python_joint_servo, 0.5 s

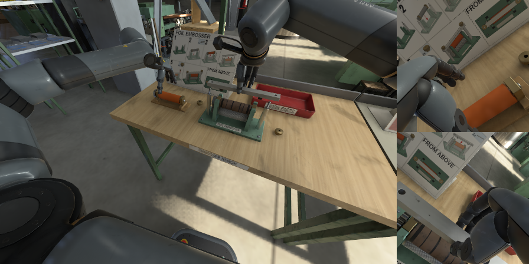R joints 99 46 -66 84 -109 88 -116, 601 -2 179, 0 -1 -100, 99 -12 0, 20, tips 17 27 123, 25 63 125, 6 63 125, -14 62 121. L joints 74 85 -67 101 83 -57 28, 658 331 107, 0 0 -100, -99 16 0, 96, tips 17 9 123, 29 -103 125, 6 -103 124, -18 -103 121. Torso joints 528. Base. Camera 127 23 423, 65 19 -73, 27 -96 0
right.servo_j([1.726, 0.810, -1.159, 1.465, -1.906, 1.544, -2.018])
right.gripper.move(0.020)
right.move_thumb(0.017, 0.027, 0.123)
right.move_index(0.025, 0.063, 0.125)
right.move_middle(0.006, 0.063, 0.125)
right.move_ring(-0.014, 0.062, 0.121)
left.servo_j([1.290, 1.482, -1.161, 1.759, 1.455, -0.989, 0.492])
left.gripper.move(0.096)
left.move_thumb(0.017, 0.009, 0.123)
left.move_index(0.029, -0.103, 0.125)
left.move_middle(0.006, -0.103, 0.124)
left.move_ring(-0.018, -0.103, 0.121)
torso.move(0.528)
base.move(0.000, 0.000, 0.000)

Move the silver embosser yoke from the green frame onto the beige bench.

right.servo_j([1.642, 1.072, -1.115, 1.514, -1.846, 1.475, -2.222])
right.gripper.move(0.005)
right.move_thumb(0.021, 0.057, 0.112)
right.move_index(0.023, 0.042, 0.117)
right.move_middle(0.006, 0.052, 0.121)
right.move_ring(-0.014, 0.059, 0.120)
left.servo_j([1.289, 1.484, -1.161, 1.761, 1.456, -0.988, 0.492])
left.move_index(0.029, -0.102, 0.125)
left.move_ring(-0.018, -0.102, 0.121)
